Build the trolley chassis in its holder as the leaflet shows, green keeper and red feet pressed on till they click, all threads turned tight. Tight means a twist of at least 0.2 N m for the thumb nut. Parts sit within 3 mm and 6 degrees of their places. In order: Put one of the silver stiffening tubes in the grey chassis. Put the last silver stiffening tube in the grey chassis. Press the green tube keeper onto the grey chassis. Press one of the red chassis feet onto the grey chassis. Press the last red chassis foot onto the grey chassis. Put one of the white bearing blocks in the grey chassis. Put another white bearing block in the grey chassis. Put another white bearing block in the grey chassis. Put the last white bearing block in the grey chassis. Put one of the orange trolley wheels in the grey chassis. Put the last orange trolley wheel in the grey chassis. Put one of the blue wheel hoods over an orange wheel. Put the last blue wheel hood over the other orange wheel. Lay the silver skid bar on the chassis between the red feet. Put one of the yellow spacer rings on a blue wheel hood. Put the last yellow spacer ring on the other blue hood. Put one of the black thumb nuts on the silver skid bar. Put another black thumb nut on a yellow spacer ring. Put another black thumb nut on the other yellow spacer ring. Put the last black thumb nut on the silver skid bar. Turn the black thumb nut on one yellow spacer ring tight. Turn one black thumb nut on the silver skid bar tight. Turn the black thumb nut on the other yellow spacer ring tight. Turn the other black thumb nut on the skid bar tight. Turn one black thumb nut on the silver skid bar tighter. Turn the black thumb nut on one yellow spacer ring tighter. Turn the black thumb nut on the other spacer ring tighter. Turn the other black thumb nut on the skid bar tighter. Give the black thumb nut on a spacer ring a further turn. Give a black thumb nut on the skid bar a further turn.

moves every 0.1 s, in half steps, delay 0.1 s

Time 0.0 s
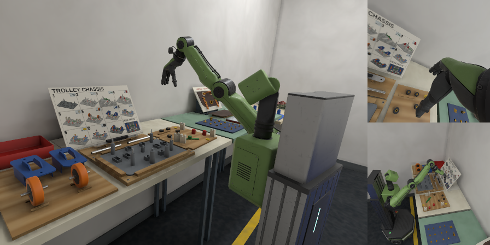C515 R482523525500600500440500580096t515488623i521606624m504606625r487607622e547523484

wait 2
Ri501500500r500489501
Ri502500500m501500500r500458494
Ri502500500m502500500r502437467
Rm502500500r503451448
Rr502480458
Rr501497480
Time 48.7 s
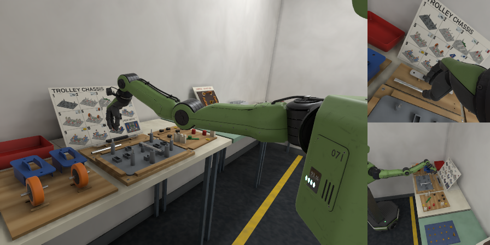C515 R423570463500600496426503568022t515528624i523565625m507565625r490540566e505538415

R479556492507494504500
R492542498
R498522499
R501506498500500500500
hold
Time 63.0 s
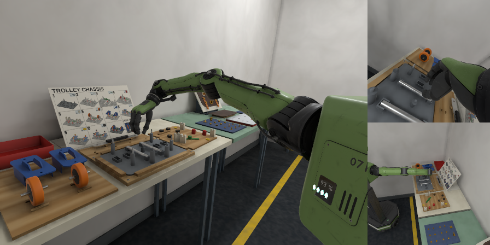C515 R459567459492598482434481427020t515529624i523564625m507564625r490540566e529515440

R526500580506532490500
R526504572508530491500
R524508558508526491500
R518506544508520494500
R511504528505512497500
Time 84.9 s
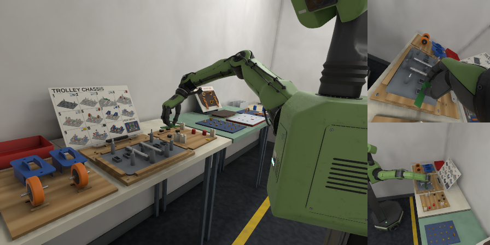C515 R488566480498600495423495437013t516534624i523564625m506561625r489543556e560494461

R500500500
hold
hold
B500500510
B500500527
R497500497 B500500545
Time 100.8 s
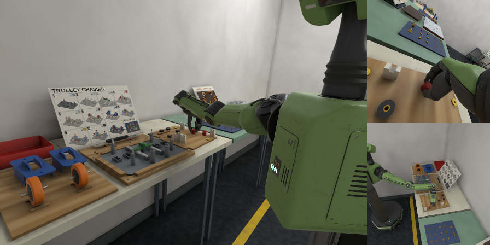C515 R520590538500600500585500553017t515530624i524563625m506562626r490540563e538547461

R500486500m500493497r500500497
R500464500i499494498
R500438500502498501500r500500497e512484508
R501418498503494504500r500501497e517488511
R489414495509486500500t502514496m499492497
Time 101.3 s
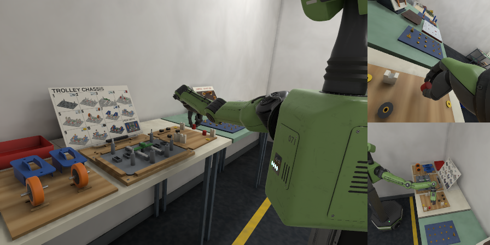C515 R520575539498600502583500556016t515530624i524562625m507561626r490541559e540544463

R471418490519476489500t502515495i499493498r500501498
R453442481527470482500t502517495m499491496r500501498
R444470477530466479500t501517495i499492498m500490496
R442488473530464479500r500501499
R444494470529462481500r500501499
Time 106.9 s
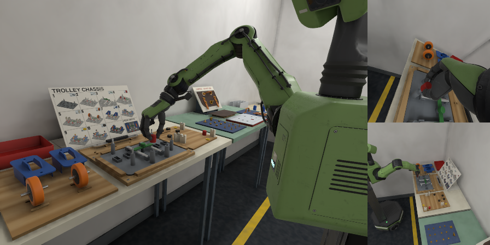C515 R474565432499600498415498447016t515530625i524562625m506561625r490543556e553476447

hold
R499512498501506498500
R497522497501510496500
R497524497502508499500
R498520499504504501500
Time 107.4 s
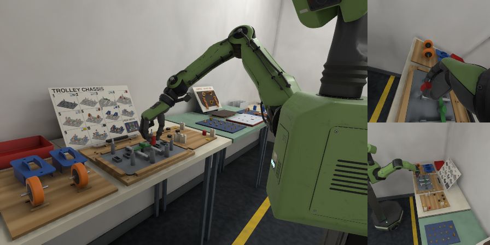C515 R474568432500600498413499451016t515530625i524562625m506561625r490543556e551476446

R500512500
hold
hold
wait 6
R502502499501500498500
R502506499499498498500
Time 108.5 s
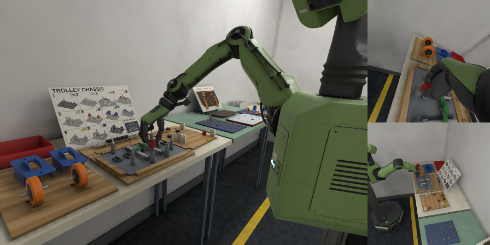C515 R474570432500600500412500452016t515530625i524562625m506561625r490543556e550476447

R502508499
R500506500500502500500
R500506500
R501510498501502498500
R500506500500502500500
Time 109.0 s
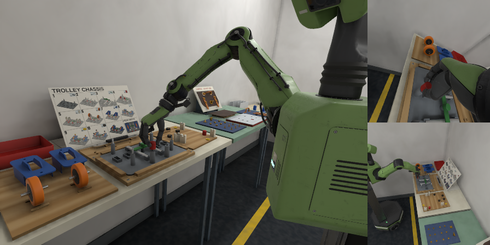C515 R474573432501600500412501452016t515530625i524562625m506561625r490543556e549477447

hold
hold
hold
R499506498500502500500t500515496i498493498m500492497
R501512498500504500500t501523492i498489496m500488494r500500501
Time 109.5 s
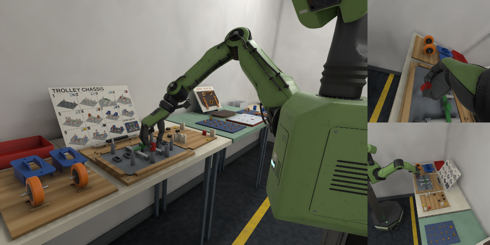C515 R474574432501600500412500453016t515530625i524562625m506561625r490543556e549478447

R500514500502506499500t502524491
R500516500502506499500t503526491i498489496m499487494
R500522500500506500500t503529489i498487495m499486494
R502526501500506500500t504532487i497486495m499485493r500500499
R502524501t505534485m499485493
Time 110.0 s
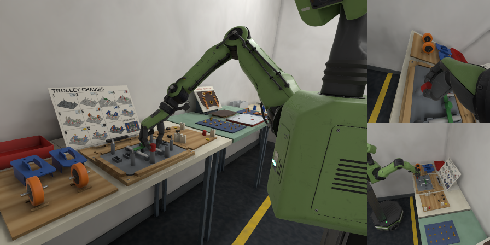C515 R474575432500600501409500458015t514530624i524560624m507560624r490543556e547478446

Ri498487495
hold
hold
hold
hold
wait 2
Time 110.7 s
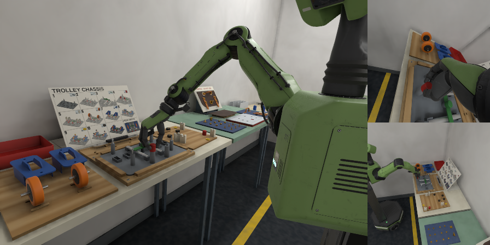C515 R474575432500600502409501459015t514530624i524559624m507560624r490543556e547477446

hold
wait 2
R504514501497496497500
R504504501497492497500
R502498501496490499500
R502492501498492499500
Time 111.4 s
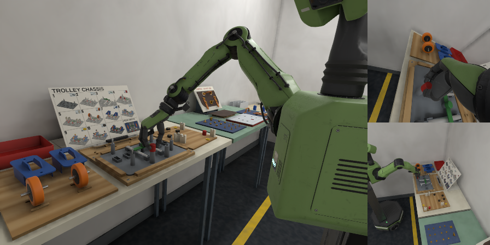C515 R474575432501600501410501456015t515530624i524560624m507560624r490543556e548478447

R502490499
hold
hold
hold
hold
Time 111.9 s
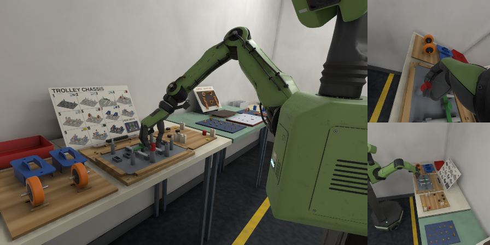C515 R474574432501600500411501454015t515530624i524561625m507560625r490543556e548477447

R500500500t502526491i498489496m498488495
R500504500t500509498i499496499m499496499
R500502500500502500500t500499500i500501500m500501500
R500496500t500498500i500502500m501502500
R500480500498496501500t500497500i500503500m501503500
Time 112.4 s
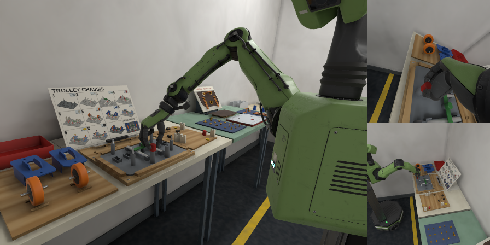C515 R474574432501600500411501454019t515528625i524563625m507562625r490543556e548478447

R500462500496492501500t500497500i500504500m501504500
R500458500496492501500t500493499i500508500m500509499r500498505
R501468498498494499500t500495500m499508500r500497506
R500482500m499505500r500498506
Rr500500505
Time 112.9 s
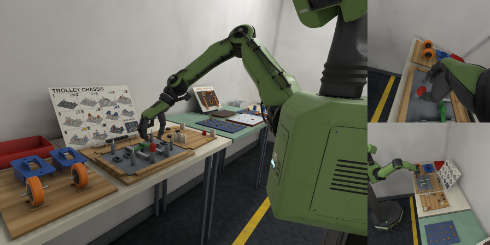C515 R474565432501600497414499449035t515521624i524571625m507572625r490540561e552475446

Rr500500504
R502500501500500500500r500500503
hold
B500500499
B500500489
B500500472
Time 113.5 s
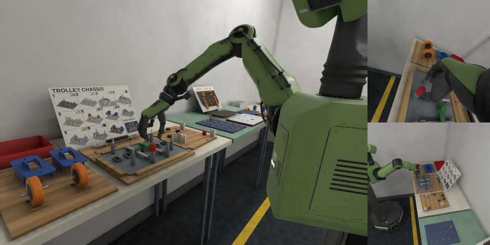C515 R475565433501600497413499450035t515521624i524571625m507572625r490540566e553475447

R502500501500500500500 B500500455
B500500444
B500500440
R500500500 B500500444
B500500455
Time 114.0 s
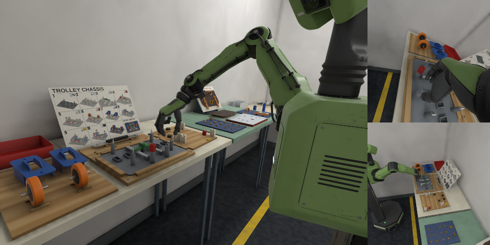C515 R496565452500600497405499468035t515521624i524571625m507572625r490540566e575475450

B500500472
hold
R498500498
hold
hold
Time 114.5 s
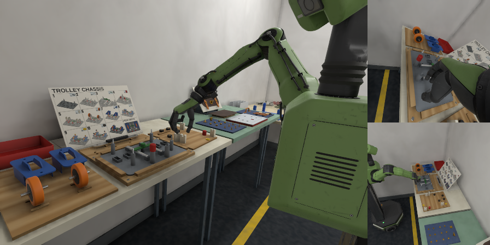C515 R501565456500600497404499473035t515521624i524571625m506572625r490540566e581475450

hold
R496496520500506514500i499502500m500501500
R492492540502514530500
R494490554504520540500
R496488562506526542500
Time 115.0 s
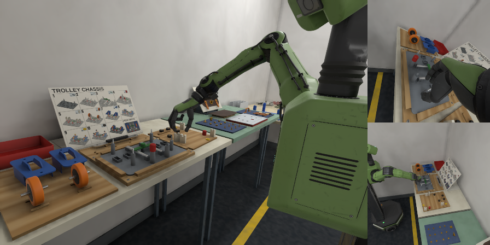C515 R500564462485599498403485480036t515521624i523573625m507573625r490540566e591483456

R496488564506530542500
R498490562508532542500
R502488564508534540500
R508488564508536536500
R512490564506540532500
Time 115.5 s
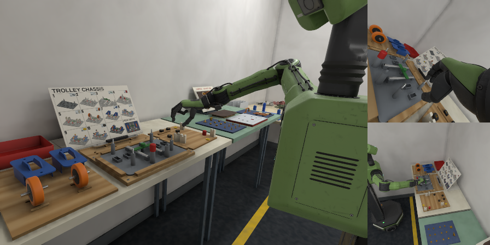C515 R498560480450585515414449505037t515521624i523573625m507573625r490540566e612508463

R514492564504542530500
R518494562504544528500
R524496562502546526500
R528496562498546522500
R528498560496548520500
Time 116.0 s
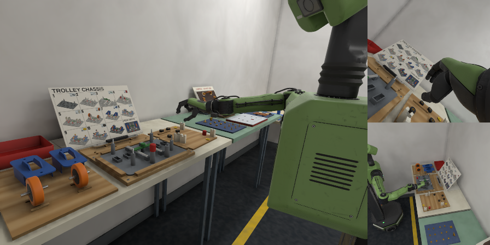C515 R503558499441570540439429535037t515521624i523573625m507573625r490540566e620537463

R530500558494550518500
R530500558490550514500
R530500558486548512500
R530500556484548508500
R530502554480548504500
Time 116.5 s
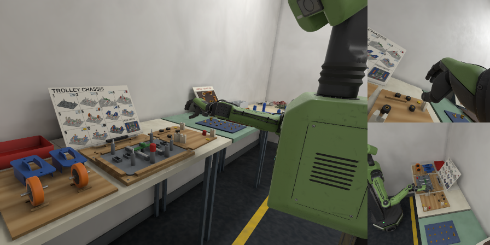C515 R513558516454567558472427563037t515521624i523573625m507573625r490540566e611564459

R530500552476546502500
R532500550472544500500
R536502548468542498500
R538506542466540496500
R540508538462536494500
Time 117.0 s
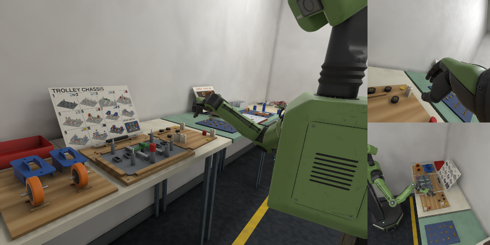C515 R521561529478582552504447585037t515521624i523573625m507573625r490540566e589572459

R540508532460534492500
R540510528458530492500
R542512522456528492500
R542518516456524494500
R536536510462522494500
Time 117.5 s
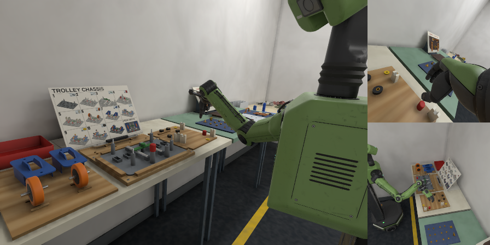C515 R533565535495599515529487595037t515521624i523573625m507573625r490540566e573563463

R528554506470518494500
R516554502482512496500
R506544500494506496500
R502526498
hold
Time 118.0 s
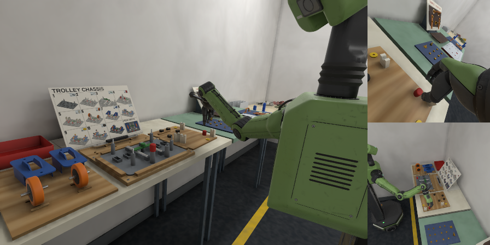C515 R537578535499600499538501592037t515521624i523573625m507573625r490540566e571563462

hold
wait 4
R500498502
hold
hold
R500500500
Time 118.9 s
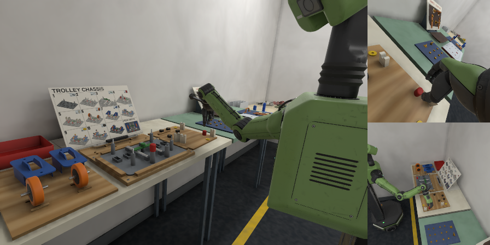C515 R537577536499600500538500592037t515521624i523573625m507573625r490540566e571563463

hold
R500504500
R498520498500502500500
R496538498
R496546498500504500500
R498542500
R500532500502502500500
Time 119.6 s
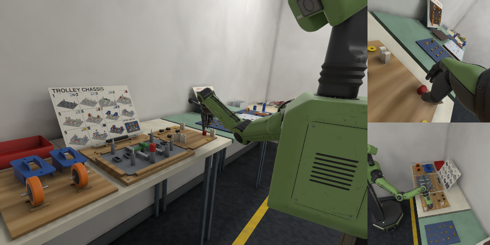C515 R536586535500600500540500592037t515521624i523573625m507573625r490540566e572567461

R500522498
R500512498
hold
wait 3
Rt500506500i500496500m500495500
hold
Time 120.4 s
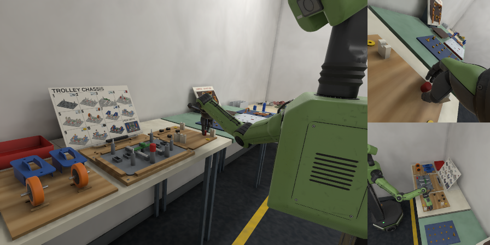C515 R537590535500600501541499591036t515521625i523573625m507573625r490540566e573568460

Rt500505500m500495500
Rt500505500i500497500m500495500
Rt500504500i500497500m500495500
Rt500505500i500497501m500495500
Rt500504500i500497501m500495500
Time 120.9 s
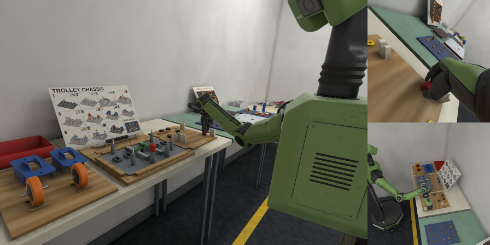C515 R537590535500600501541499591020t515530625i523567625m507564625r490540566e573568460

Rt500499500i500496500m499500500
Ri500494499m500500499
Ri500494499
Rt501507498i500499499m500497499
Rt501514496i500498499m500495498r500500498
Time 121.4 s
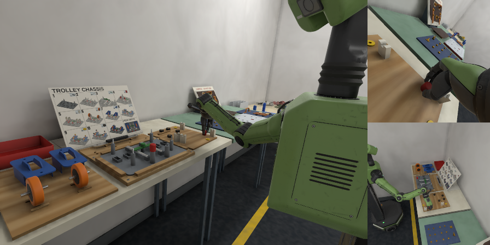C515 R537590535500600501541499591019t515529625i524562625m506563625r490540566e573568460

Rt502519495i499495499m500493498r500500497
Rt501513496m500494498r500500497
R500486500t501512497i499493498m499493498r500500497
R500464500r500500497
R500436500500498502500r500500497
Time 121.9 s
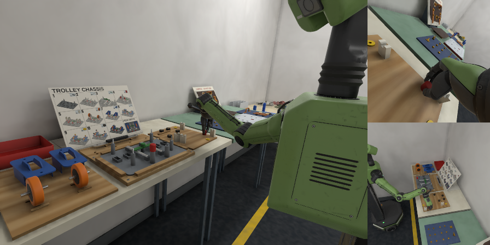C515 R537588535500600501541500591016t515532624i524563626m506563625r490540562e573567461

R500414498500496504500
R494408496508490504500r500501497
R482412496524482504500
R472434492536478504500
R466462488544476504500t501514496r500501499
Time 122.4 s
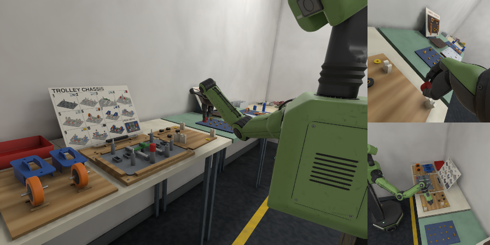C515 R534565535495599513531490594016t515531624i524563625m506562625r490541557e573563463

R462482484546474504500t501515496i499493498m500493497
R462490478544470506500t501517495m500492497r500501499
R462492472542468506500i498492497m500491496r500501499
R464494468540464506500t501517494
R464494462538462504500
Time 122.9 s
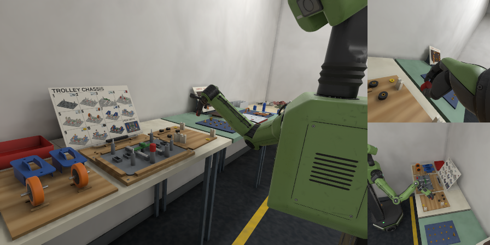C515 R524560531483585549507451587016t515531624i524563625m506562625r490543556e590571460

R464496458534458502500
R464496456530456500500
R464498452526454498500
R466498448522452496500
R466500446518450494500
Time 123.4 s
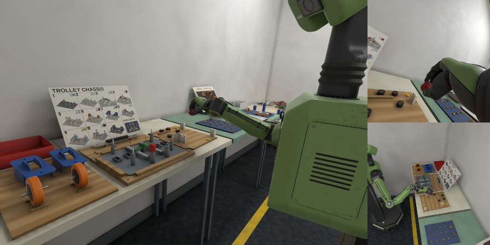C515 R514558519460568561475428565016t515531624i523563625m506562625r490543556e611564459

R468502444516448490500
R470502442512448486500
R472500442508450484500
R472500442506450480500
R474502440504450478500
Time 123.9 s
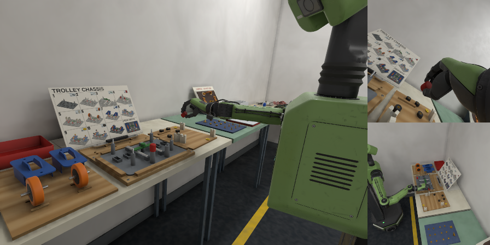C515 R503558500441569542439428532016t515531624i523563625m506562625r490543556e620538463

R476502440500452476500
R480502440498454472500
R484504438496456468500
R488504436494458466500
R492504436494460464500
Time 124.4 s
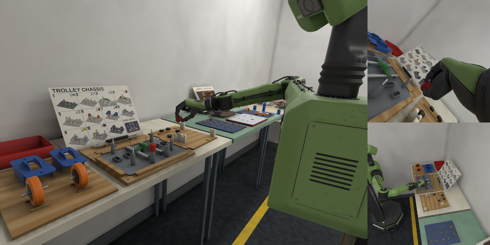C515 R499560484447583519416446504016t515531624i523563625m506562625r490543556e611507463

R498504436494462462500
R502504436492466460500
R504504436494470458500t500515495i499493498
R506504440496474458500t500512497i500495499m500493497
R508502450496478464500
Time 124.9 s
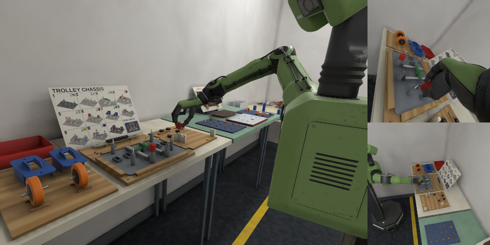C515 R500562464483599500405483474016t515531624i523563625m506562625r490543556e591482455

R508502464498486472500
R506500478498492482500
hold
R500500498
hold
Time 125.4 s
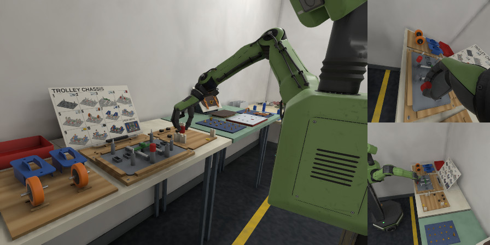C515 R502563458498600497406497467016t515531625i524563625m506562625r490543556e583476451

hold
hold
B500500505
B500500519
B500500536
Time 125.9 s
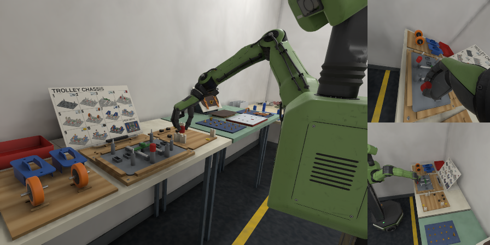C515 R501563458497600497406496466016t515531625i524563625m506562625r490543556e581476451

B500500545
B500500542
R500500498 B500500527
hold
hold
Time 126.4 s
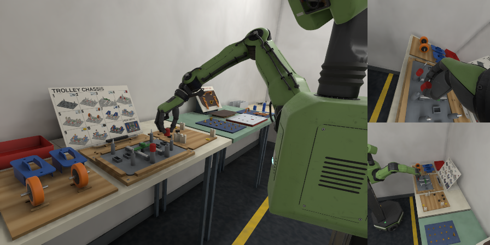C515 R486563446498600497411497454016t515531625i524563625m506562625r490543556e567476450

hold
R500500500
hold
hold
R502516502503498496500
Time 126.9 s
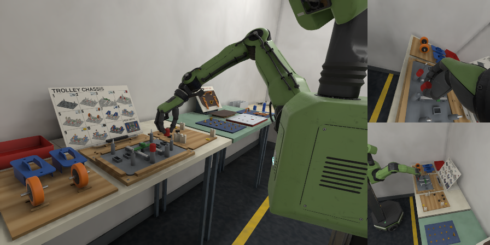C515 R486563446498600497411496454016t515531625i524563625m506562625r490543556e568477450

R503532505503496494500
R501536504503498496500
R502530502504500499500
R500516498
R500504498
